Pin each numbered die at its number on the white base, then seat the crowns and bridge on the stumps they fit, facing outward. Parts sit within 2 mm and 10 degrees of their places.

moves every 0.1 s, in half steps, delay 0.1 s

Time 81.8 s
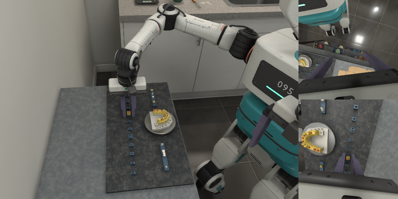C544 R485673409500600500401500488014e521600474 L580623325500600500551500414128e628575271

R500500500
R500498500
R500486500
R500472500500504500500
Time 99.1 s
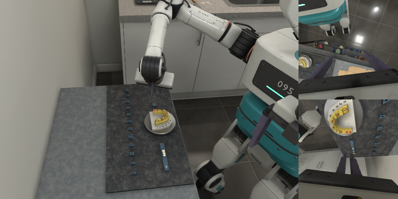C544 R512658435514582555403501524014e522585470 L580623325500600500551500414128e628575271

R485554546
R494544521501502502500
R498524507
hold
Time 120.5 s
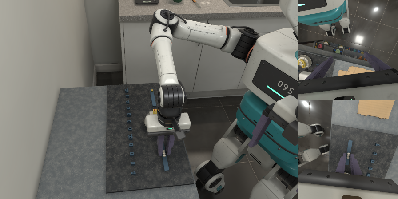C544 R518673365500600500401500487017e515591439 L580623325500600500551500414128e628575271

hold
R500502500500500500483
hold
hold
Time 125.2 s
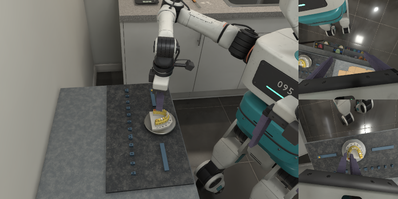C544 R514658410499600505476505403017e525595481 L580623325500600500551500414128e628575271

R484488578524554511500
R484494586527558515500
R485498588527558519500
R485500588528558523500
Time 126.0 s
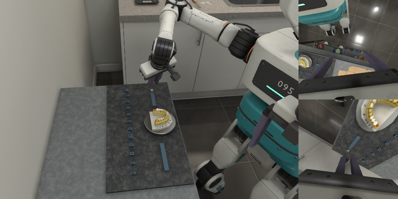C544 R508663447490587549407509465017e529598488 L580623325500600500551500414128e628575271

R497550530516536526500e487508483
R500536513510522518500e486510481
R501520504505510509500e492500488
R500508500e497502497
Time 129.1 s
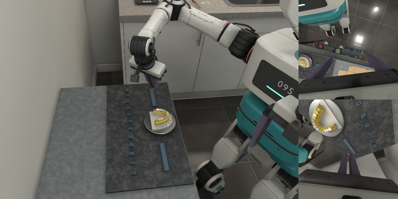C544 R511657432526592530424500565009e525592479 L580623325500600500551500414128e628575271

R505496427501570489500
R506498429504568486500
R504500430506566484500
R503502434507560481500
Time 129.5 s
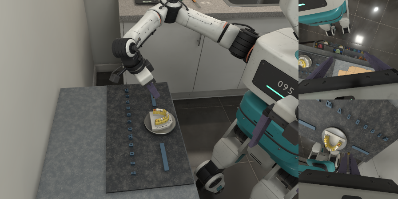C544 R512656416546588513468503595009e520592470 L580623325500600500551500414128e628575271

R501508449508546485500
R501512470507530489500
R500510487503514495500
hold
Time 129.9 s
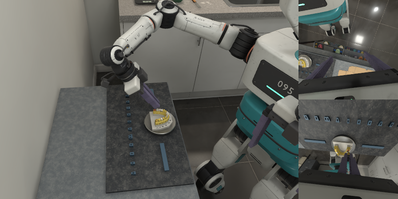C544 R512658407557582501498500600009e518594466 L580623325500600500551500414128e628575271

hold
hold
R500502500498500501500
R500506500
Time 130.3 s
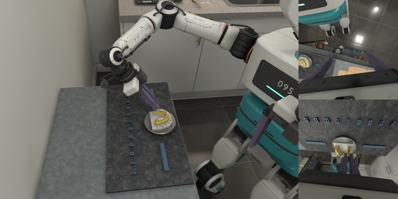C544 R512658407557582500499500600009e518594466 L580623325500600500551500414128e628575271

R500508500
R500508500e502496501
R500508500
R500506500
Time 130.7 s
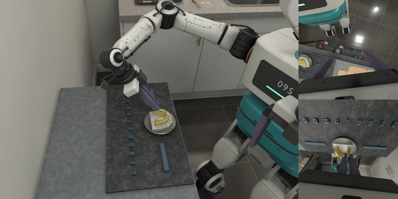C544 R512660407557582500499501600009e518594466 L580623325500600500551500414128e628575271

hold
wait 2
R500502500
R500504500500500500510
R500504500500500500504
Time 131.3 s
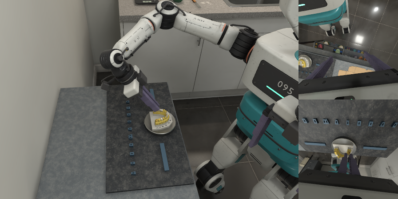C544 R512660407557582500499501600009e518594466 L580623325500600500551500414128e628575271

hold
hold
hold
hold
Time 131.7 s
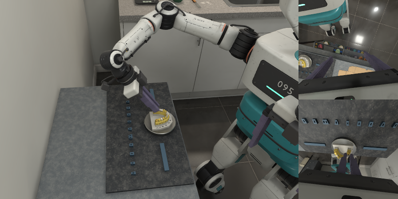C544 R512661407557582500499501600013e518595466 L580623325500600500551500414128e628575271

R500496500500500500540
R500476500500500500540
R502454501498500501540
R504432501498500509540
R507420504500500521540
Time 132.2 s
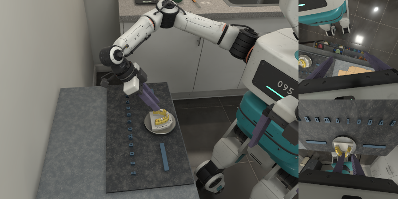C544 R513652407555584499499501600057e520591468 L580623325500600500551500414128e628575271

R512420507501500537540
R517424507500500550540
R519434509500502556531e541456546
R521446508501502552500
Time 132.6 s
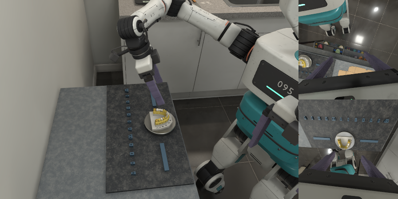C544 R515637408527596499499501600127e527582478 L580623325500600500551500414128e628575271

R519462507501500539500
R512476505502498527500
R506490505500500513500
R502498501
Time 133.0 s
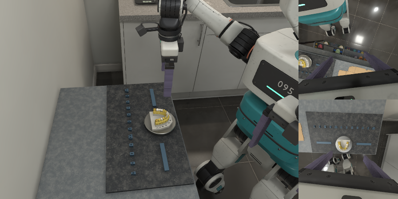C544 R519629410499600500499500600128e532579482 L580623325500600500551500414128e628575271

hold
hold
hold
R500500500
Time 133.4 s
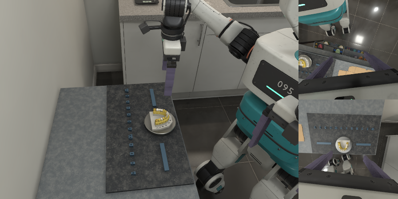C544 R519629410500600500499500600128e532579482 L580623325500600500551500414128e628575271

hold
hold
hold
hold
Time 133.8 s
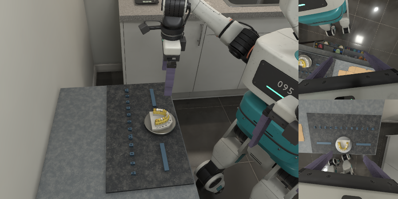C544 R519629410500600500499500600128e531579482 L580623325500600500551500414128e628575271

hold
hold
hold
hold
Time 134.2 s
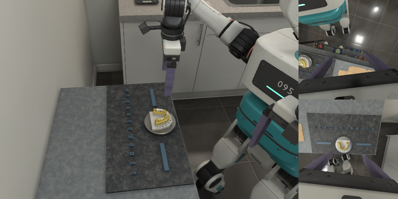C544 R519629410500600500499500600128e531579482 L580623325500600500551500414128e628575271

done
